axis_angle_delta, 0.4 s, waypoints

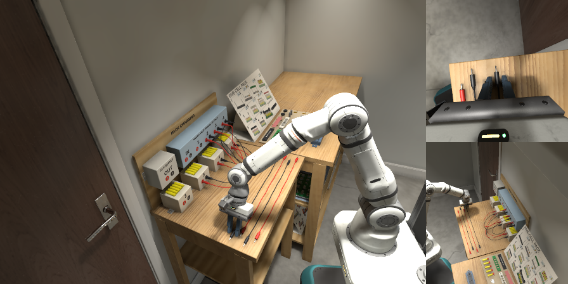R 561 75 16, 14 31 -94, 91 -41 0, 21. Base. Camera 454 681 821, 18 -81 -55, -98 -14 -12

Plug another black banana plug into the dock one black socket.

position: 0.0 0.0 -0.2; rotation: 0.26 -0.91 -0.32 0.1; gripper: 0.0
base: 0.0 0.0 0.0
